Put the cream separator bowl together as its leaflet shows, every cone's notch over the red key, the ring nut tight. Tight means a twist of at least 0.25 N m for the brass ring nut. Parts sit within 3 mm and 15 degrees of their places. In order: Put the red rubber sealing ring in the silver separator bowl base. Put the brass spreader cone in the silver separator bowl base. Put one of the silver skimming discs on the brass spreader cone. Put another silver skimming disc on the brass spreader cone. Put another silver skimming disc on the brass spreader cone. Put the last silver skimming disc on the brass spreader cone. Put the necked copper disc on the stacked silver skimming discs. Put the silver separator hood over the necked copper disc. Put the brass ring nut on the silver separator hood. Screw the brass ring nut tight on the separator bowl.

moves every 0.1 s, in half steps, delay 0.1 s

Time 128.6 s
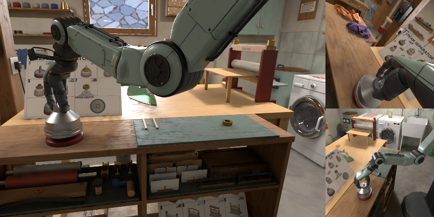C517 R415552423503600499432503573042t516528651i531586649m503591650r484598646e506512356

Rt500499500i500501500r500502500
R500496500i500501500m500501500
R502480501t500497500i500503500m500503500r500504500
R506460501t501495498i499507500m501506499r500507500
R528446507t502492498i498510501m501508500r500509500
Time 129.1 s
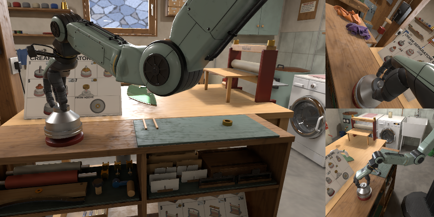C517 R416548424503600499432503573050t517524651i531591649m503595650r484603646e506511357

R555442514t502490498i497511500m501509499r500510500
R581464520498504499500t502490499i498511500m501509500r500510500
R600492527498506499500t501491500i498511500m501510500r500510500
R606508528498506499500t501493500i499508500m501508500r500508500
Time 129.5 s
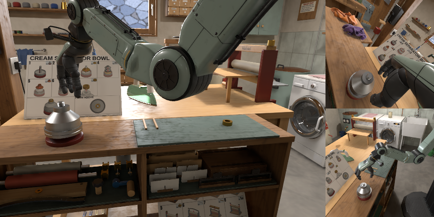C517 R429539427503600500433502574072t519514649i528603650m504606650r484615646e510514357

R606512528498508499500m501503500r500503500
R609512528500508500500i499500500
R609510528500508500500i500498500m500498500r500498500
R608510529499508497500m500497500r500498500
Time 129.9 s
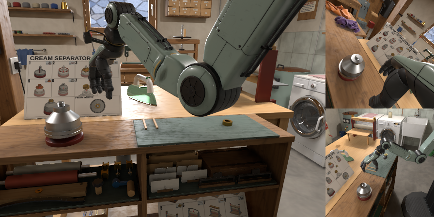C517 R456542434502600500438501579082t520508649i527608650m505610650r484619646e527522355

R606510528499508497500i500497500r500497500
R605510527500508500500m500497500r500497500
R605510527500508500500i500497500m500497500r500497500
R606508528498508499500m500497500r500497500
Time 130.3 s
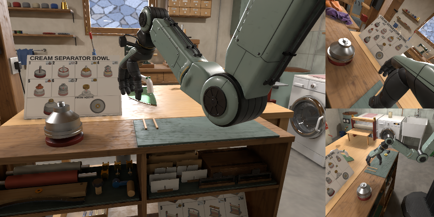C517 R477544439501600499442501582079t520508649i527606650m505607650r484616646e536525353

R606508528498508499500m500497500r500497500
R605510527501508498500r500497500
R605510527501508498500
R605508527500508500500r500498500
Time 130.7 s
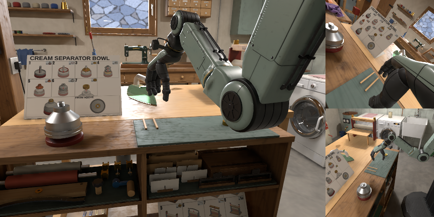C517 R500546445501600499447501585077t520508649i527604650m505604650r484612646e545528351

R606508528500506500500r500497500
R606510528501506498500r500497500
R606510528501508498500r500497500
R605508527500510500500r500497500
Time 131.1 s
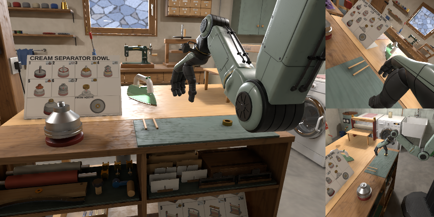C517 R527548452501600500452501588076t520508649i527604650m505604650r484609646e554528351

R605508527500508500500r500497500
R605508527501508498500r500497500
R606510528501508498500
R604512529501508498500
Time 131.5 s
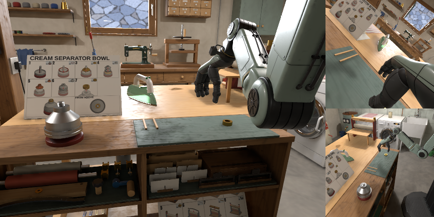C517 R551550458500600500458500591076t520508649i527604650m505604650r484605646e560527354

R599522526500508500500
R583548521500506500500
R563570516501504498500
R535572507
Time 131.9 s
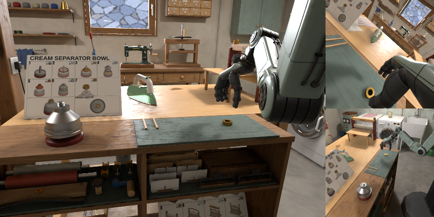C517 R570560462500600499462501592076t520508649i527604650m505604650r484605646e566526356

R512560503501502498500
R500536500
R498514499
hold
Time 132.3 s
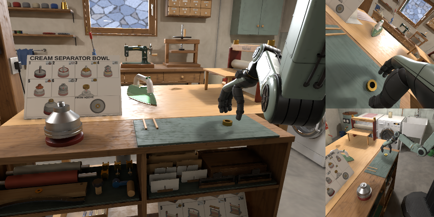C517 R571568463500600499462501593076t520508649i527604650m505604650r484605646e566527355

R498502499
hold
hold
hold
R499510502t500503500i500496500m500497500r500497500
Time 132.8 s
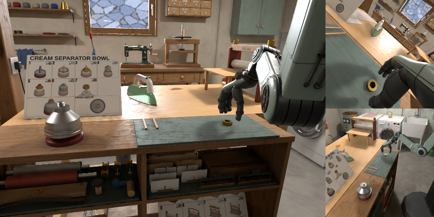C517 R571569463500600500462500593076t520508649i527604650m505604650r484605646e566527355

R497522501t500506500i500493500m500493500r500493500
R498530499t500509500i500490500m500490500r500491500
R498530499t500510500i500495500m500495500r500495500
R500522500t500503500i500495500m500495500r500495500
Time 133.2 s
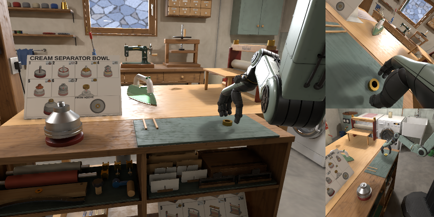C517 R571573463500600500462501593064t520514649i527597650m505597650r484598646e566527354

R500514500502500501500t500503500r500496500
R500508500t499500500i500499500m500499500
Rt500507499i500496499m500498499
Rt500502500i500499500m500499500
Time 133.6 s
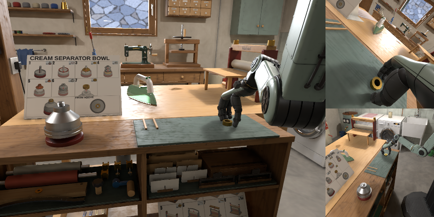C517 R571577463500600500462500593054t519519649i527592650m506592650r484593646e566527354

Rt500504500i500498500m500498500
Rt508507501i500497501m500500501
Rt506507501i502497501m500501500
Rt505511500i502492499
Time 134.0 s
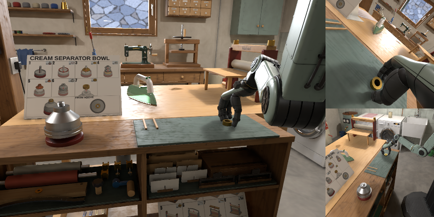C517 R571577463500600500462500593044t524526649i527589650m506591650r484593646e566527354

Rt502512499i501492499
Rt502514498i500492499
Rt502514497i500493498
Rt503514497i500492498
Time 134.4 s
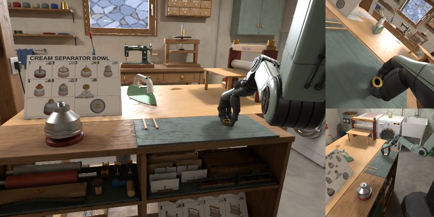C517 R571577463500600500462500593037t526533650i529586650m506592650r484593646e566527354

hold
hold
hold
R500498500
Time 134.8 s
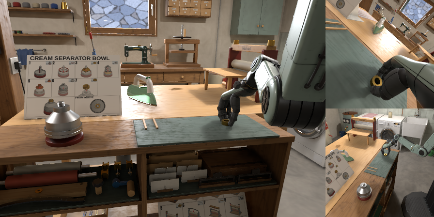C517 R571577463500600500462500593036t528535649i530588650m506592650r484593646e566527354

R500494500
R500482500
R500470500
R500450500
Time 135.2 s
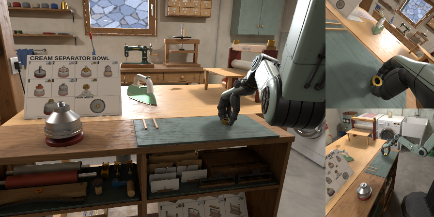C517 R571574463500600500462500593035t528535649i530588650m506592650r484593646e566527354

R498430499
R489412498500496500500
R475406495500490500500
R451416489497486501500
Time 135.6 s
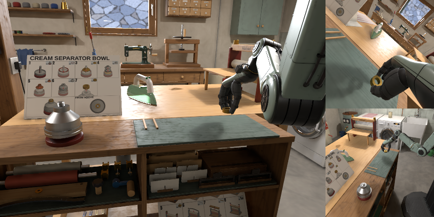C517 R570561463500600501461499592035t528535649i530588650m506592650r484593646e566526356

R424438483497484501500
R406462479500482500500
R399482475500480500500
R397490474499480502500
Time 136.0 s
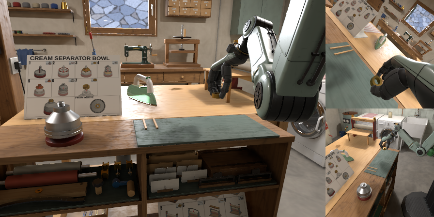C517 R555547459501600501451500587035t528535649i530588650m506592650r484593646e563526358

R396494476499482502500
R398494477499482502500
R396494476499482502500
R396494476499482502500
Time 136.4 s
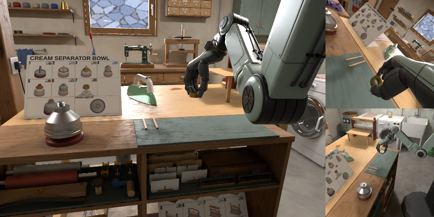C517 R529545453501600500437500578035t528535649i530588650m506592650r484593646e554527356

R397494474499482502500
R399494475499482502500
R398494477499480502500
R398494477501480503500
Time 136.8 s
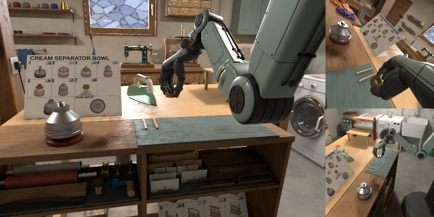C517 R509544449501600500428501570035t528535649i530588650m506592650r484593646e549526356

R396494476501482503500
R398492477499482502500
R399492475500482500500
R399494475502482501500
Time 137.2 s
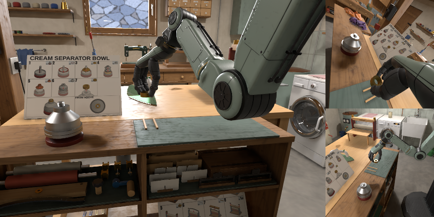C517 R483542443501600500418501557035t528535649i530588650m506592650r484593646e539523360

R399496475501482503500
R396494476499482502500
R396494476499482502500
R398494477501482503500
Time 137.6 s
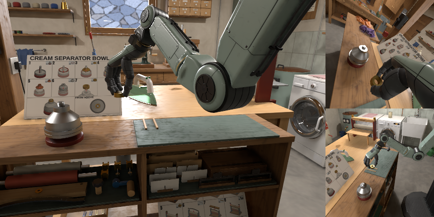C517 R460541437501600500411501545035t528535649i530588650m506592650r484593646e529519363

R399494475501482503500
R399494475501484503500
R399496478501486503500
R406498479501488503500
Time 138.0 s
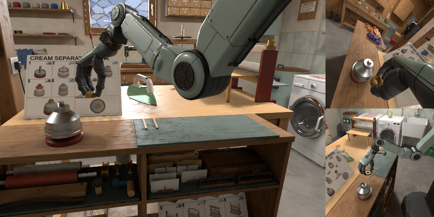C517 R439541433501600500406501534035t528535649i530588650m506592650r484593646e520515365

R416498481501492503500
R436502486
R455504490
R477504496
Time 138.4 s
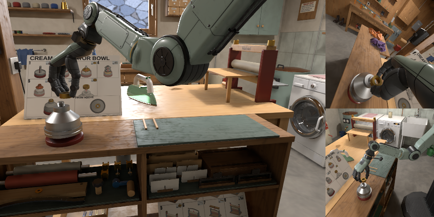C517 R420541428500600500404500528035t528535649i530588650m506592650r484593646e508508367

R493502500
hold
hold
hold
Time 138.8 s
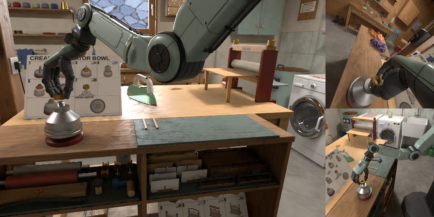C517 R417542428500600500404500528035t528535649i530588650m506592650r484593646e508507367

R500500500
hold
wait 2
R502506497
R504512493
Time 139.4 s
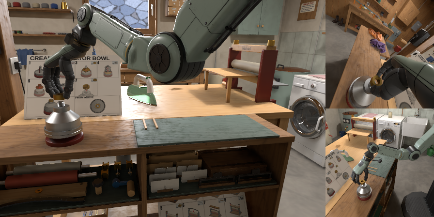C517 R417542428499600500404499529035t528535649i530588650m506592650r484593646e508508367

R503512495
R501510498
R500512500
R500512500
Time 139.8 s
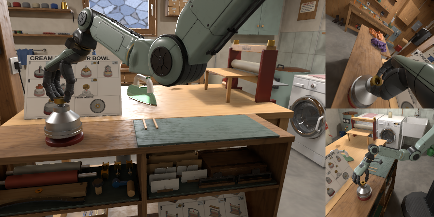C517 R418545427500600500404500529035t528535649i530588650m506592650r484593646e509509366

R500508500
R500506500
hold
hold
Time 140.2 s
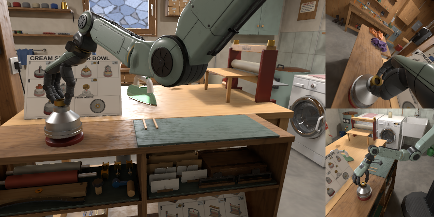C517 R418547427499600500404499528035t529535649i530588650m506592650r484593646e509509365

Rt501506499i500495499
R500500500t500499500i500499500
Ri500501500m500501500r500501500
hold
Rt500499500i500501500m500502500r500502500
Ri500501500m500502500r500502500
Rt500499500i500502500m500501500
R502500504i500501500m500499500r500499500
R508500518t498498500i499500500r500498500
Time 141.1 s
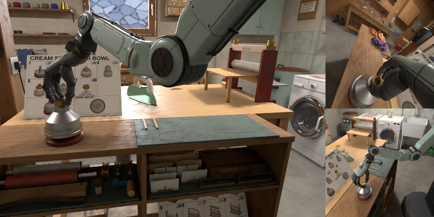C517 R418547427500600500404500529041t529533650i530591650m505594650r484595646e509509365

R509500528499500497500t495494499i498498500m500498500r500497500
R484500516t494493499m500498500r500497500
R457500491500500500500t495495499i499498500m500497500r500497500
R457500458t496498500i499498500m500497500r500497500
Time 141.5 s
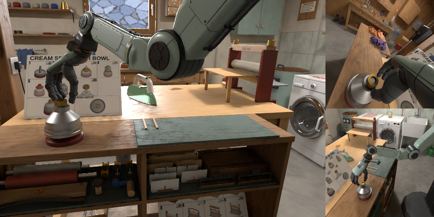C517 R415547430501600500404501528047t521524649i528589650m506591650r484591646e506505368

R473500435i499498500m500497500
R491500429t505508500m500497500r500497500
R504498438t504511499i500499500
R520502466t501503500
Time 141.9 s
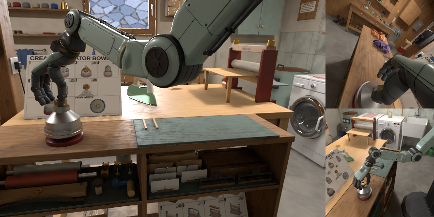C517 R412547416500600500404500528042t520526649i527587650m506588650r484588646e507511360

R530502497
R527500525t499498500
R521502543t499499500r499497499
R517502550r499494499
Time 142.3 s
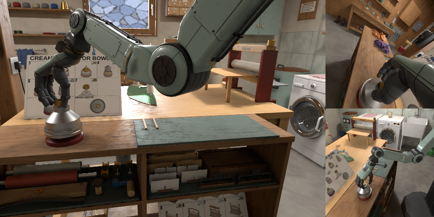C517 R417547419500600500404500528044t520526649i528587650m506591650r484590646e510512361

R518502552m499496499r500495499
R516500551m499493499r500499500
R507500546r500501500
R482500522i499494499m500499500
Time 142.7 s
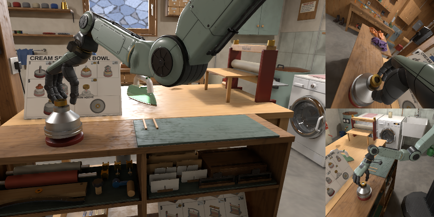C517 R419547429500600500404500528044t520526649i528591651m505586650r484586645e509509366

R457498493i499496499m500501500
R456500460i500499500
R472500437i500501500
R491500429
